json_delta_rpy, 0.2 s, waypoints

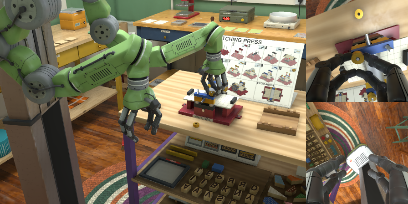R 341 -192 196, 0 0 -100, -65 -76 0, 48, tips 18 -32 146, 18 32 147, -18 32 146, -18 -32 147. L 530 286 132, 6 9 -99, -80 60 1, 18, tips 19 18 146, 18 -16 145, -18 -6 141, -18 4 141. Base. Camera 594 -1029 715, -22 87 -43, 97 23 -4

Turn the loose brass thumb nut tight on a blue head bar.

{"right": {"position": {"x": 0.5, "y": 0.2, "z": -0.1}, "thumb": {"thumb_x": 0.0, "thumb_y": -0.5, "thumb_z": 0.0}, "index": {"index_x": 0.0, "index_y": 0.1, "index_z": -0.1}, "middle": {"middle_x": 0.0, "middle_y": 0.1, "middle_z": -0.1}, "ring": {"ring_x": 0.0, "ring_y": 0.1, "ring_z": 0.0}}, "left": {"position": {"x": 6.5, "y": -5.4, "z": 1.6}, "rotation": {"roll": 0.3, "pitch": -0.5, "yaw": -28.5}, "grip": 0.03, "thumb": {"thumb_x": 0.0, "thumb_y": -23.0, "thumb_z": -10.0}, "index": {"index_x": 0.0, "index_y": 29.1, "index_z": -14.9}, "middle": {"middle_x": 0.0, "middle_y": 16.8, "middle_z": -9.0}, "ring": {"ring_x": 0.0, "ring_y": -16.2, "ring_z": -8.3}}, "base": {"forward": 0.1, "left": 0.1, "turn_left": 0.0}}
